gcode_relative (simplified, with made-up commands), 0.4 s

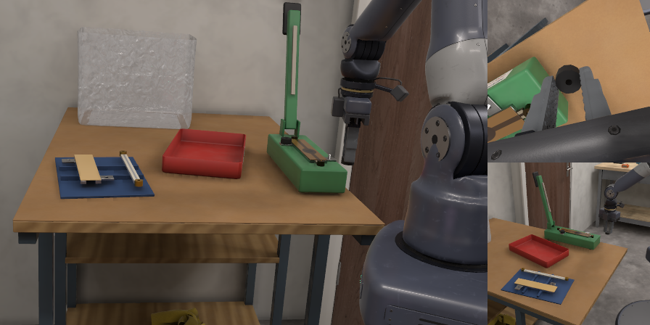R 274 -290 107, 0 -1 -100, -28 96 -1, 25. Base. Camera 93 932 402, 30 -92 -26, -94 -33 8

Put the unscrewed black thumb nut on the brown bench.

G91 G1 X-6.3 Y10.8 Z-57.1 A0.3 B0.0 C-43.8 S0.0
